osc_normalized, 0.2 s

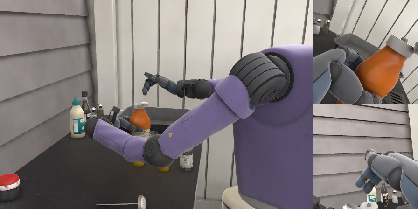R 557 275 249, 25 86 -44, 81 6 58, 0, tips 44 84 67, 26 41 107, 7 41 107. L 595 293 104, -25 -90 -36, -96 28 -1, 43, tips 17 -6 106, 26 -65 107, 7 -65 107. Camera -365 842 488, 80 -54 -26, -55 -83 1

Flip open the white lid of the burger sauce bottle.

[-0.071, -0.142, 0.142, 0.000, 0.000, 0.000, 1.00, 0.000, 0.000, 0.000, 0.000, 0.000, 0.000, 0.000, 0.000, 0.000, 0.002, 0.009, 0.043, 0.003, 0.007, 0.012, 0.33, 0.000, 0.000, 0.000, 0.000, 0.000, 0.000, 0.000, 0.000, 0.000]
